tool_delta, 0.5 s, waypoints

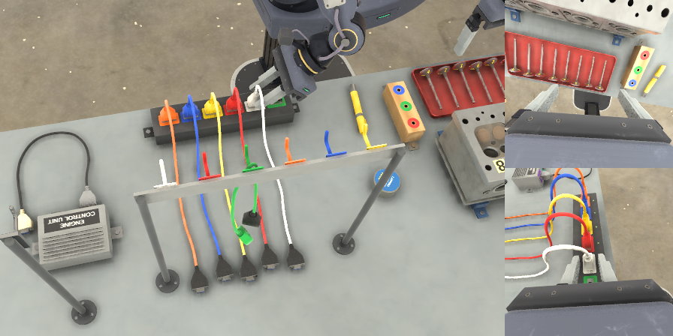R 62 881 637, -69 71 -16, -23 0 97, 33. L 515 780 715, 0 100 0, -94 0 -35, 110. Camera 953, 5 88 47, 100 -5 0

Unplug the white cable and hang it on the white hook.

R502501511500500500467 L500500500
